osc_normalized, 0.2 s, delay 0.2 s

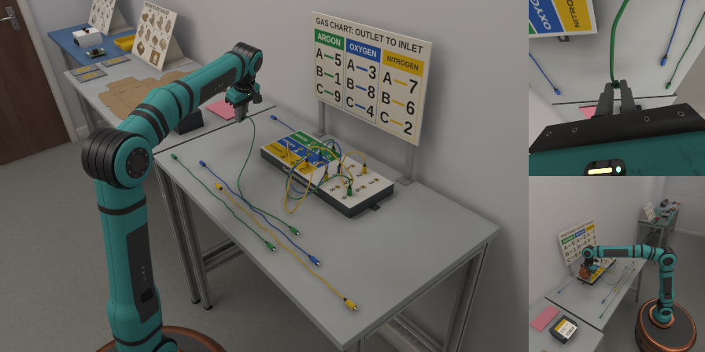R 640 369 1029, -5 27 -96, -98 -21 -1, 13. Base. Camera 20 -823 1717, 41 71 -57, 83 -55 -8

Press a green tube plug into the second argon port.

[0.222, -0.242, 0.003, -0.236, -0.071, 0.045, 0.99, 0.000, 0.000, 0.000]
